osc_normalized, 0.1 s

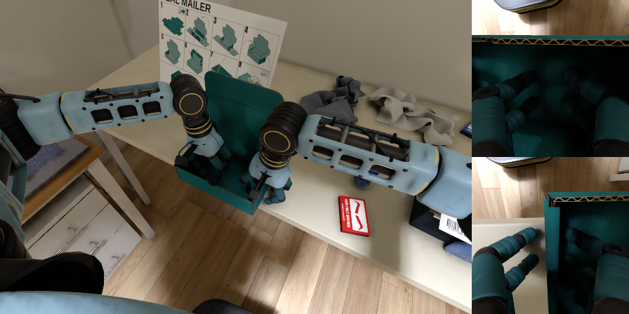R 411 61 809, 2 7 -100, 15 99 8, 30, tips 19 -23 131, 19 23 131, -19 23 131, -19 -23 131. L 432 201 802, -3 -19 -98, 16 97 -19, 30, tips 19 23 131, 19 -23 131, -19 -23 131, -19 23 131. Base. Head 20 52. Camera 119 25 1304, 58 21 -79, 34 -94 0

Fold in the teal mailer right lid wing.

[-0.003, -0.010, 0.024, -0.001, 0.006, 0.000, 0.46, 0.000, 0.000, 0.000, 0.000, 0.000, 0.000, 0.000, 0.000, 0.000, 0.000, 0.000, 0.000, 0.000, 0.000, 0.000, 0.000, 0.000, 0.000, 0.27, -0.006, -0.001, -0.005, 0.000, 0.000, 0.000, 0.000, 0.000, 0.000, 0.000, 0.000, 0.000, 0.000, 0.000, 0.000, 0.000, 0.000]
